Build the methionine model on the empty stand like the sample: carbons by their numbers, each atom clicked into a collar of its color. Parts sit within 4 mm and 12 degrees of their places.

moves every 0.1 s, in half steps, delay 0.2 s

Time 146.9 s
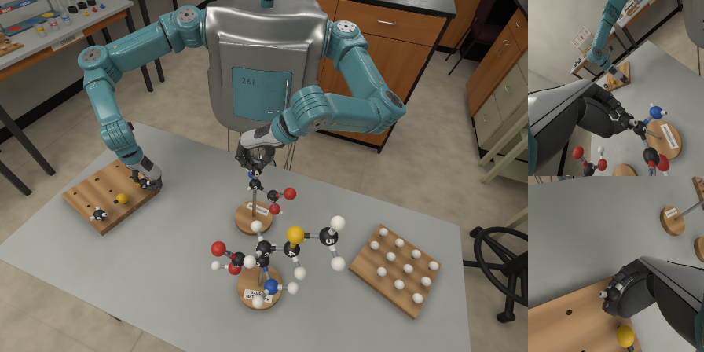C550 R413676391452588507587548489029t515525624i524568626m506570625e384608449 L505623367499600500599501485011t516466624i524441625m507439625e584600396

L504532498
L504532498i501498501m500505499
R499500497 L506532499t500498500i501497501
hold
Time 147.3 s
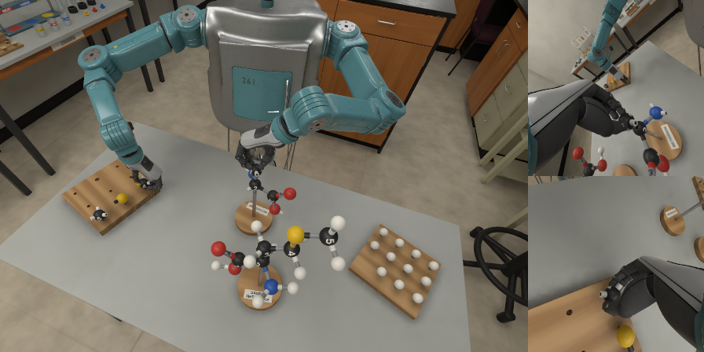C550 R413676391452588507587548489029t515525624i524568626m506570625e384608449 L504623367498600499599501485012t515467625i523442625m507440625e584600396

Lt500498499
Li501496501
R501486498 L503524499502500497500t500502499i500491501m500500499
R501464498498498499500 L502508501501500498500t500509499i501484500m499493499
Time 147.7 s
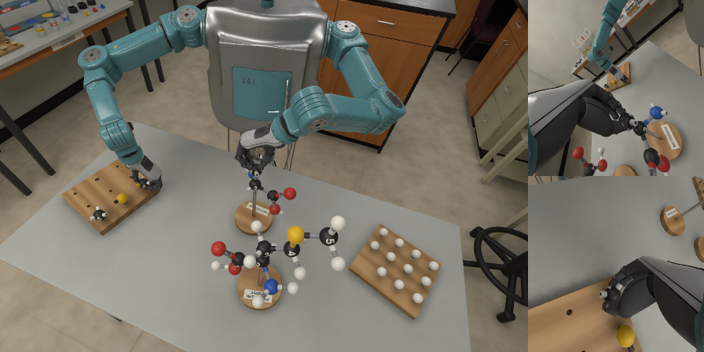C550 R413676391452588507587548489029t515525624i524568626m506570625e384608449 L504623367498600499599502485012t515467625i524442625m507440625e584600396

R504436501494492498500t500505499i500496499 L500496500500500500500t501516499i501476499m499486499
R509416501488484496500 L497486501t501522499i501469499m499479499
R515398503480476494500 L497480501t500519500i499466497m500476499
R525382503476470493500 L499478502t500517501i499478499m500480501
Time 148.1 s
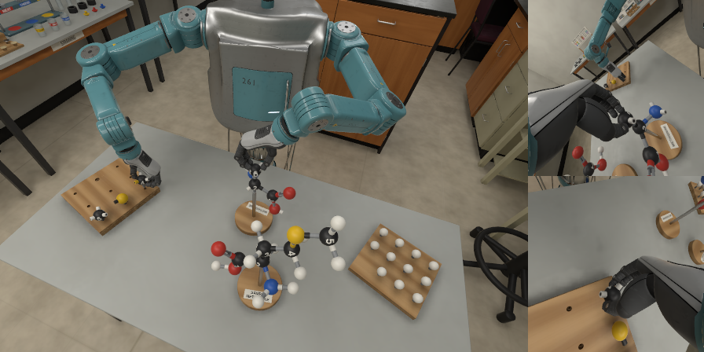C550 R414669391453588504587548490029t515525624i524568626m506570625e383605450 L505623367499600500599501485028t515475624i524432624m506433624e584600396

R538372502472466491500 L500478500t500516501i499490501m501484501
R546370500471464489500t500506499i499496499m500498500 L500478500t500516500i500498503m500485501
R549374500468462490500t501507499i499495499e493462510 L501478503499500502500t500513498i500496501m500488500
R554380499465458491500t501508499 L502478508498502503500m500492500
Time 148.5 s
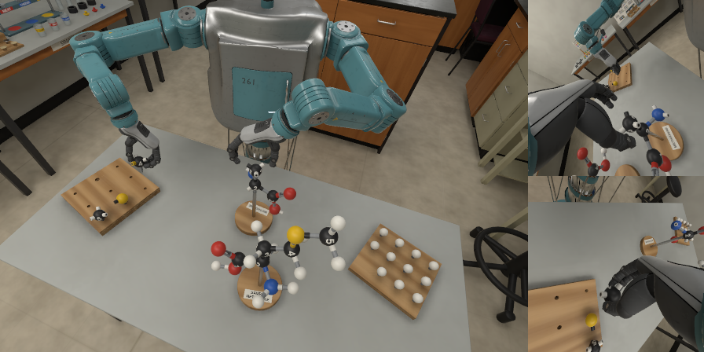C550 R419645391459589479591542501029t515525624i524568626m506570625e379598456 L504619367498600500599501485081t515498625i523399623m506407625e583598396

R560392498466458489500 L506480516498504506500t500504499
R564406496466456489500 L507482522500506507500
R566422492465456488500 L505486528500506507500
R566438492464456489500 L506488533499506509500
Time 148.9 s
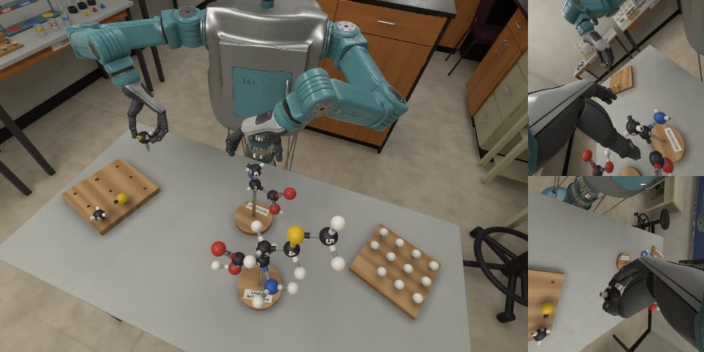C550 R431620389476582449591538518028t514525624i524568626m507570625e378591457 L505614369496600498599504483096t515511623i523395624m506395625e585597396

R569454492464456489500 L507488536497504508500e529504508
R570470490465456488500t501505499i499496499 L507490536499504509500
R571488489465458488500 L505492535499506509500
R572504487463458487500i499495499e506518492 L504494532500506507500
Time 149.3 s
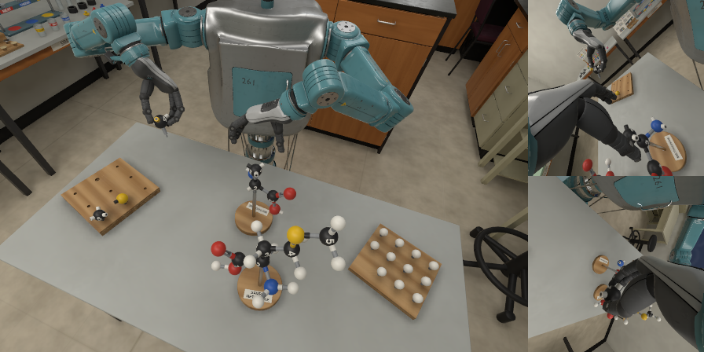C550 R446605387502566425585539536028t514525625i524568626m507570625e379591454 L506611376490599497597509480096t515512623i523395624m506394625e589598397

R573520485463456487500i500496499m500499499 L504494529498506506500
R575536484464456489500i500495499 L506496526498504506500
R574552481465458491500t501507499m500498500 L506498523500504507500
R574562478466458489500t501505499i499496499m500499500 L505498518500504507500
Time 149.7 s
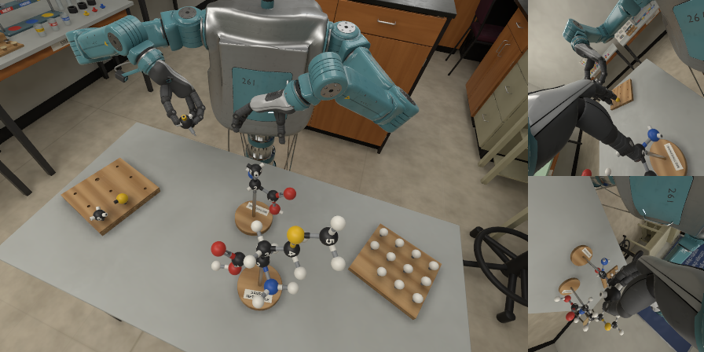C550 R462604383532544416574543551029t515525625i524568626m506570625e380595452 L507609383485599497596514476096t515512623i523395624m506394625e593600399

R566564478470464491500t501506499m500498500 L502498511499504504500
R555560480474470492500t501507498i499495499
R547550481480478494500m500497499 L499500502
R543536481488486496500t501506499m500498499
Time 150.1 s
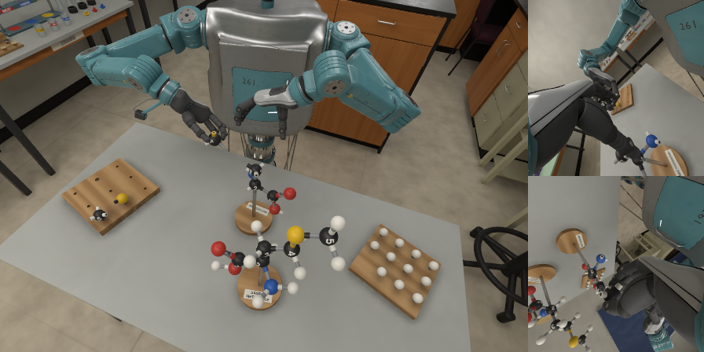C550 R479615379558521421562552559029t515525625i524568626m507570625e385607446 L508609386480598496595518473096t515512623i523395624m506394625e596602400

R532522486493492500500t501505499i499496499
R516510494m500499500
hold
hold
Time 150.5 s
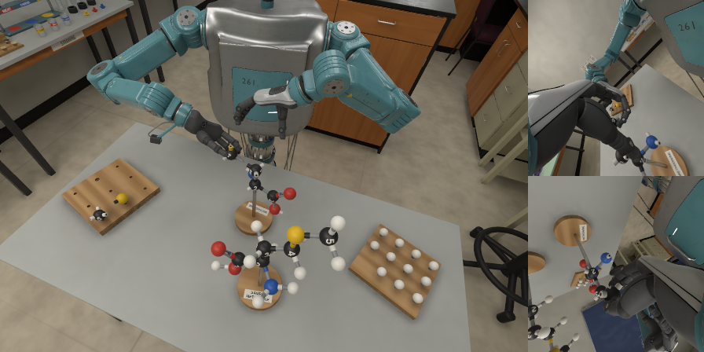C550 R488623376568511427556556561029t515525624i524568626m507569625e391615441 L507609387480598497594518473096t515512623i523395624m506394625e596602400

hold
hold
R501500498501502498500
R502502497502504497500
R504502498
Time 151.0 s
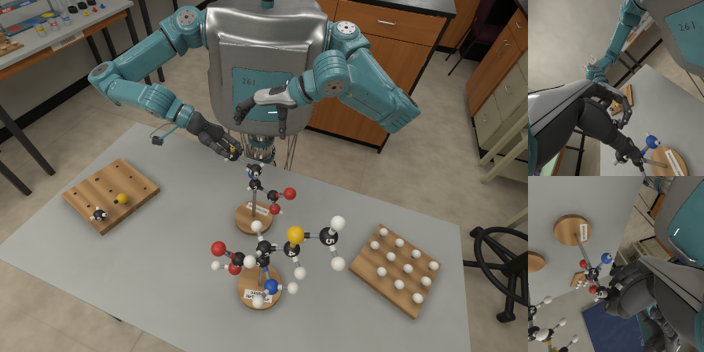C550 R488623376568511427556556561029t515525624i524568626m507570625e391615441 L507609387480598497594518473096t515512623i523395624m506394625e596602400

R504502498
R504502498501500498500
R504502498
R507502497
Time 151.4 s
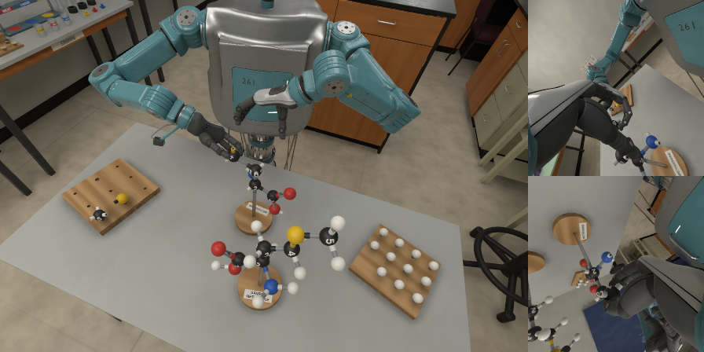C550 R489623375567511426558555560029t515525624i524568626m507570625e392616441 L507609387480598497594518473096t515512623i523395624m506394625e596602400

R509504497
R506506499498500496500
R500506500496500492500e496506509
hold
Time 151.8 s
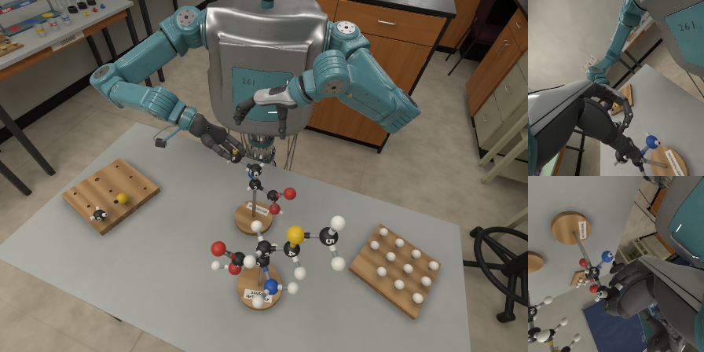C550 R490624375567511426558554561029t515525624i524568626m507570625e393617440 L507609387480598497594518473096t515512623i523395624m506394625e596602400

hold
hold
hold
hold
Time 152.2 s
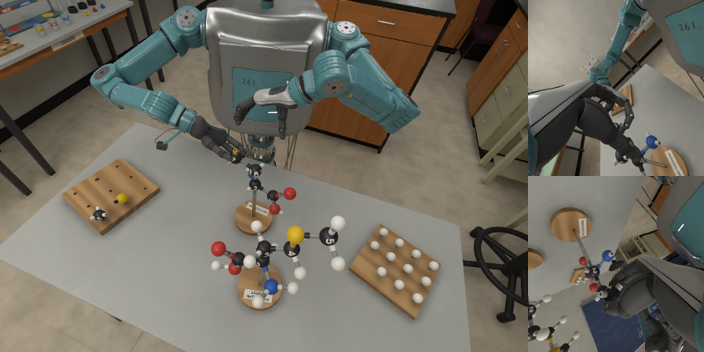C550 R490624374567507426560553560029t515525624i524568626m507570625e392617441 L507609387480598497594518473096t515512623i523395624m506394625e596602400

Rt501503500i500498500 L499502497498500503500
Rt499500500i500499500m500499500 L500504493495502507500
Rt500499500i500501500m500501500 L501506488492502509500
Rt500499500i500502500m500502500 L499506484490502510500
Rt500498500i500503500m500503500 L498508482490502510500
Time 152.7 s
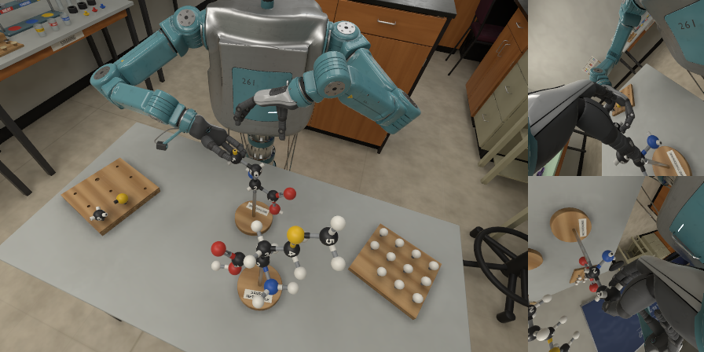C550 R490624375567507426560553560030t515524625i524568626m507569625e392617441 L507609386478597495594520472096t515512623i523395624m506394625e597603400

Rt500497500i500503500m500504500 L498510479490504510500
Rt500495500i500506500m500505500 L496514478490504510500
R499500502 L494514477489502512500
R493498510m500502500 L496514478490502510500
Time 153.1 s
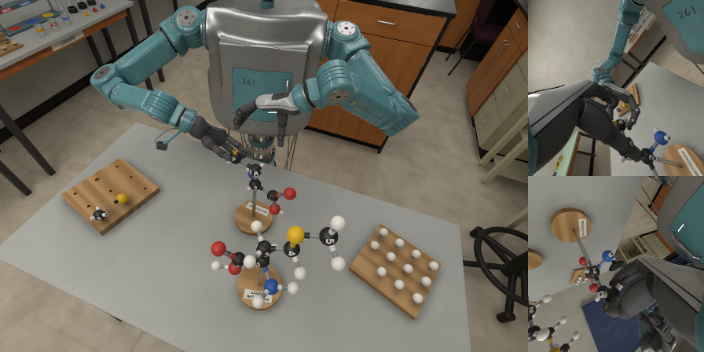C550 R490624375567507426560553560035t515522625i524571626m507572625e392617441 L507611382471595489592524468096t515512623i523395624m506394625e598606401

R485498519 L498512479490502510500
R478498524 L495512482492504509500
R476498525502502501500 L494512484492502509500
R474500523508506503500 L495512487493502507500
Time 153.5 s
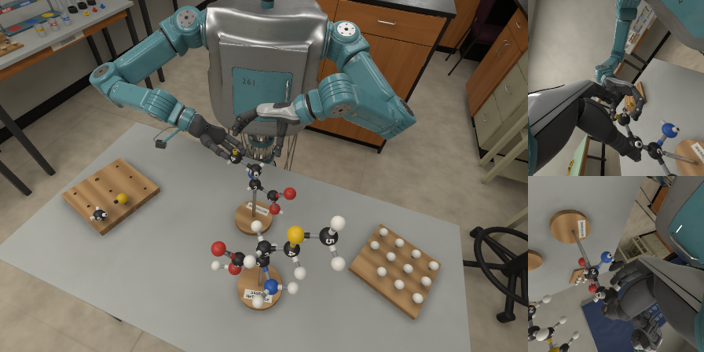C550 R489624376567507426560553560043t515518625i524576626m507576625e391617443 L505613377463591483589529465096t515512623i523395624m506394625e598610403

R471504524514512505500 L496512488493502507500
R463510518520516506500 L495512489494502505500
R450518512527520507500 L494512491495502504500
R431528501533524508500 L493514493498500503500
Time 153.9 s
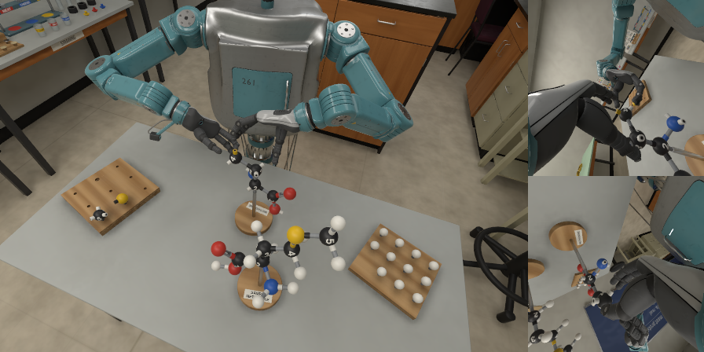C550 R483625381563512424562552560043t515518625i524576626m507576625e386614449 L504616374458588479586532461096t515512623i523395624m506394625e598613404

R415536492540530508500 L493514495499500502500
R401540485544532506500 L494510498
R392544484545532505500
R387546485547532503500e484476530
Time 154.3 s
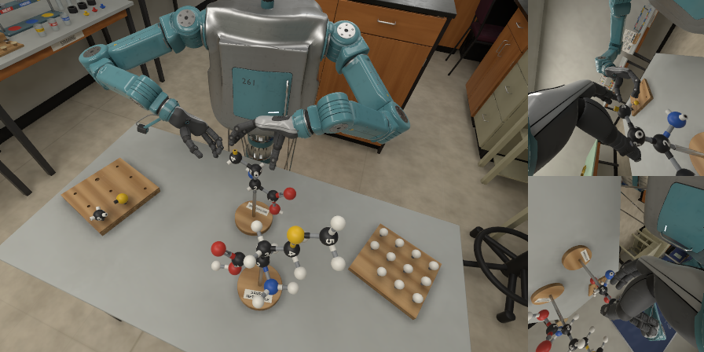C550 R469631382548534419570541559043t515518625i524576626m507576625e381609456 L503618372455587477585534460096t515512623i523395624m506394625e597616404

R384546488546534500500e488478524
R383544490547534499500e491484520
R384544492546532497500
R387542495545532495500
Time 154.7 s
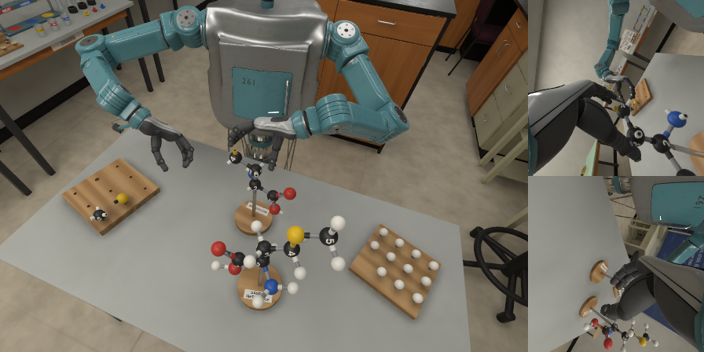C550 R445641380529561426582523552043t515518625i524576626m507576625e378604462 L502619372455587477585533460096t515512623i523395624m506394625e597616404

R391542500546532493500
R396542499546532490500
R403542496545530487500
R415542492542528488500
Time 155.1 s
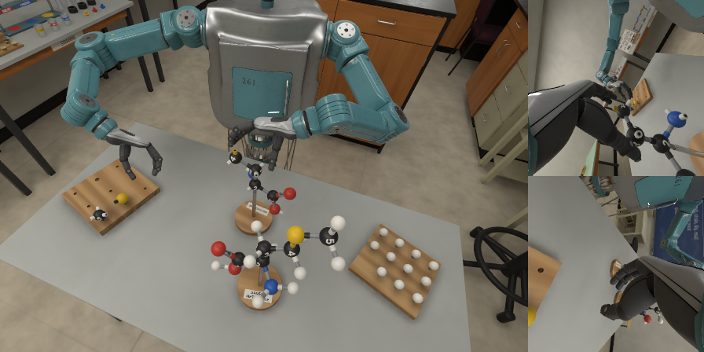C550 R421651380517582445593504536043t515518625i524576626m507576625e378604463 L502619372456587477585533460096t515512623i523395624m506394625e597616404

R430540488540526489500
R450540487534522490500
R469538486528518491500
R486538485519514494500
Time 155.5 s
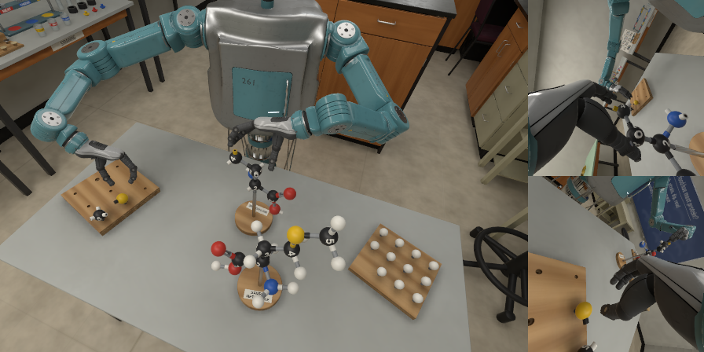C550 R403660379517593469598487515043t515518625i524576626m507576625e381608455 L502619372456587477585533460096t515512623i523395624m506394625e597616404

R496538488512508496500
R500526493506504499500
hold
hold
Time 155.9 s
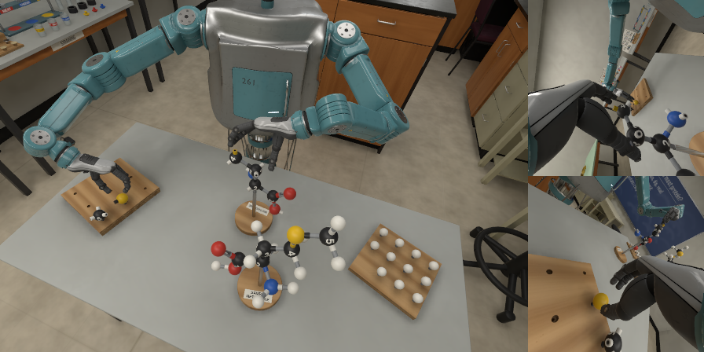C550 R399668377521596482598479503043t515518625i524576626m507576625e387612446 L502619372456587477585533460096t515512623i523395624m506394625e597616404

hold
hold
hold
R501512498 L492514497499500497500
R502524497 L485526494498500496500
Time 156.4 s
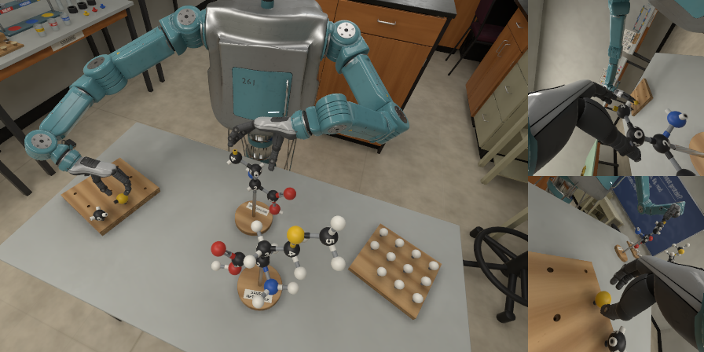C550 R399669377521596482598479502043t515518625i524576626m507576625e387613445 L502619372456587477585533460096t515512623i523395624m506394625e597616404

R503530495 L482530495498500496500
R505526496 L487524494
R504516498 L493514495
L498506499
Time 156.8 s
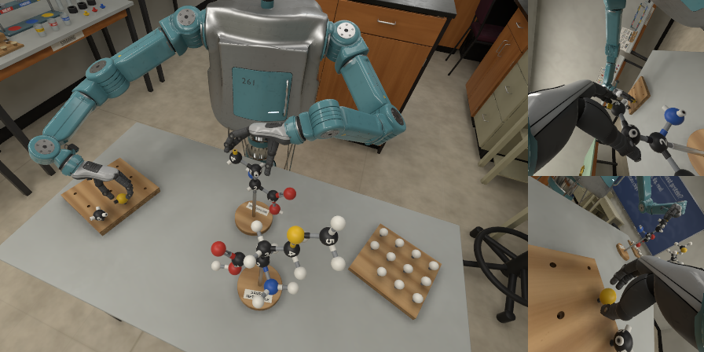C550 R399674376521596482598479502043t515518625i524576626m507576625e389614444 L500624371458587476586531460096t515512623i523395624m506394625e595617404

hold
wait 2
R500502500t500506500i500494500m500495500 L498502499t500495501i500508501m500506500
R501506498 L497504498t500489501m500511500
Rt500506500i500494500m500495500 Lt500492501i500507501m500511500
